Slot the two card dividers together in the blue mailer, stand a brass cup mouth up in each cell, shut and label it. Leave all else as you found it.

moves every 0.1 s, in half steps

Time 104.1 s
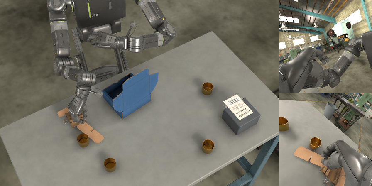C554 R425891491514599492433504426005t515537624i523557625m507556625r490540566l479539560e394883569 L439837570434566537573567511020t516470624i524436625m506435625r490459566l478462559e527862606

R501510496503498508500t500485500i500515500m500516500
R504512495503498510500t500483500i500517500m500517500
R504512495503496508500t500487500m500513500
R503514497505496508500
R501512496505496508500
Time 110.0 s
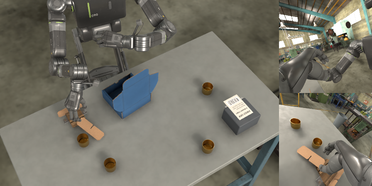C554 R423886495516598493455501411043t515518624i524576625m506576625r490541565l478540559e387886570 L447829564436567538575565511023t515472624i524435625m506434625r490459566l478462559e527854603

Rt500493501i499509502m499491497
Rt500483501i496516501m499476480r500499501
Rt501480500i494523498m500470459
Rt501480498i495520497m501481461l501499501
Rt500487498i495512498m501495477
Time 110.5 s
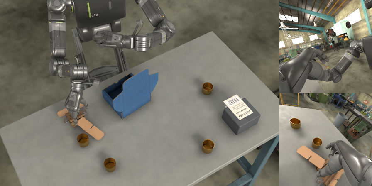C554 R423886495516598493455501411065t516493624i517604625m506544582r490540566l479539560e387886570 L447829564436567538575565511023t515472624i524435625m506434625r490459566l478462559e527854603

Rt499492498i497504499m501498491
Rm500499494
hold
Rt500499500
hold
hold
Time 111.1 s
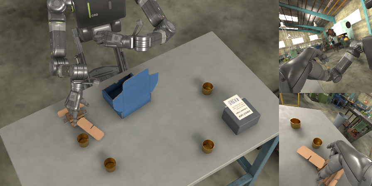C554 R423886495516598493455501411071t515488623i515605624m506543575r490540566l479539560e387886570 L447829564436567538575565511023t515472624i524435625m506434625r490459566l478462559e527854603

R501494503501488509500t500509502i500491502
R506492502502476516500t500512502i500485502
R507492503506466524500t500513501i500485501
R509492504507460531500t500510500i500489500
R509492504507456531500t500509499i500490499
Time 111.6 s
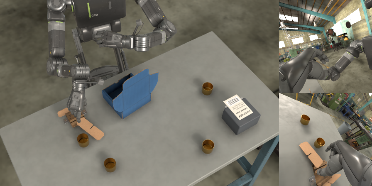C554 R424885496501600499476499403047t515503625i515588626m506543575r490540566l479539560e386882568 L447829564436567538575565511023t515472624i524435625m506434625r490459566l478462559e527854603

R511494504507454531500t500510500i500489500
R511496504509452531500t500511500i500488500
R511496504510454530500t500511500i500488500
R509498504511454528500t500509500i500488500
R509498504511454528500t500509500i500495500m500501500
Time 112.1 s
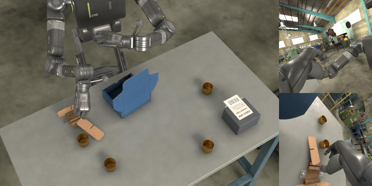C554 R426885496470596502521508403021t515520625i515568626m506543574r490540566l479539560e384876564 L447829564436567538575565511023t515472624i524435625m506434625r490459566l478462559e527854603

R510500506513454528500t500510500i500496500
R510502506513452528500t500502499i500495499l500500499
R510504506513452527500t500501500i500498500
R509504505514452525500t500501500i500499500
R508504507514452525500t501508499i501495499m500500499r500500499
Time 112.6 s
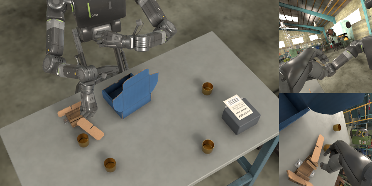C554 R427886497448585495556529422013t515526624i516565625m506544574r490540566l479539559e385871562 L447829564436567538575565511023t515472624i524435625m506434625r490459566l478462559e527854603

R508506507514452525500t500502500i499500500m500499500r499500500l500500501
R508506507516452525500t500501500i499502500m500500501r500500501
R508508507517452524500m500500501r500500501
R508508507517452524500
R507512509517452524500
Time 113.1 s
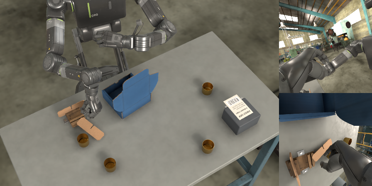C554 R429888498435574480573553457011t515529624i515565625m506544575r490540566l479539560e386867560 L447829564436567538575565511023t515472624i524435625m506434625r490459566l478462559e527854604

R505510508517454522500
R505512508520452521500
R506512507520452521500
R506514507520452521500
R503514508521452519500
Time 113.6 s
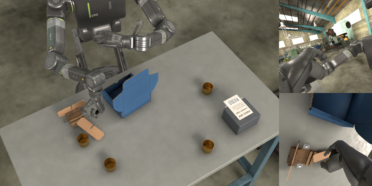C554 R430891498434566465572570496011t515529624i515565625m506544575r490540566l479539560e389864559 L447829564436567538575565511023t515472624i524435625m506434625r490459566l478462559e527854604

R503516508521452519500
R503514508521452519500
R503516508521452517500
R502514505520460514500
R502512505515470510500
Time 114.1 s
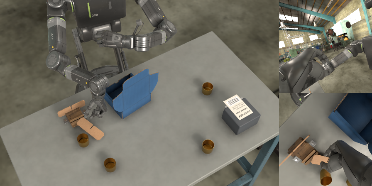C554 R431896499442564450551577540011t515529624i515565625m506544575r490540566l479539560e392862559 L447829564436567538575565511023t515472624i524435625m506434625r490459566l478462559e527854604

R501504503509482505500
hold
hold
hold
R499510502497500501500t500503500i500498500m500500499r500500499l500500499
R497522501497498501500t500507499i501494499m500500498r500500498l500500498
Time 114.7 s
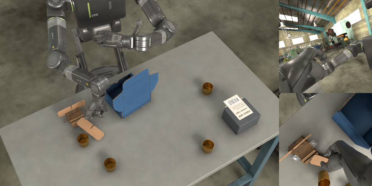C554 R431898499444564448547577544010t515529624i515565625m506544575r490540566l479539560e393862559 L447829564436567538575565511023t515472624i524435625m506434625r490459566l478462559e527854604

R494524498t500502500i500499500m500500499r500500499l501500500
R491518495500498500500t500498500i500502500m500500501r500500501
R488510491m500500501l500500501
R485504488
R485498488
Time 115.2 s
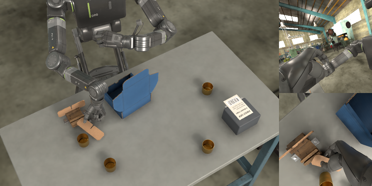C554 R428903496444564447546577544009t515530624i516564625m506544574r490540566l479539560e392864559 L447829564436567538575565511023t515472624i524435625m506434625r490459566l478462559e527854604

R485498488
R490498494
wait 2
Rt500502500i500499500
Rt500504500i500497500
Rt500504500
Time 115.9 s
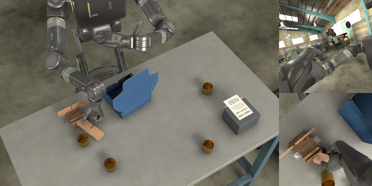C554 R427903495444564447546577544007t515531624i516563625m506544574r490540566l478539560e391863559 L447829564436567538575565511023t515472624i524435625m506434625r490459566l478462559e527854604

Rt500504500i500497500
Rt500503500i500497500
Rt500503500i500497500
Rt499503500i500496500
Rt499503500i500496500
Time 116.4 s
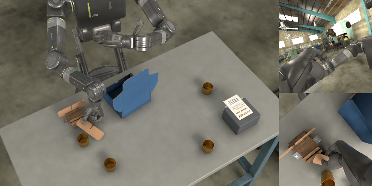C554 R427903495444564447546577544000t515536624i516559625m506544574r490540566l478539560e391863559 L447829564436567538575565511023t515472624i524435625m506434625r490459566l478462559e527854604

Rt500504500i501496500
Rt500504500i500496500
Rt500501499i500498499
Rt501507497i501493497m500500498r500500498l500500499
Rt502512495i502489495m500500497r500500497l501500497
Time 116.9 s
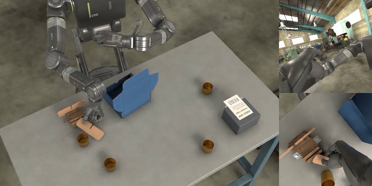C554 R427902495444564447546577544000t515538624i516555625m506544574r490540566l478539560e391863559 L447829564436567538575565511023t515472624i524435625m506434625r490459566l478462559e527854604

Rt502514495i502489496m500500497r500500497
Rm500500497r500500497l501501497
R501498503m500500497r500500497
Rm500500497r500500497l501501498
Rm500500497r500500497l500500498
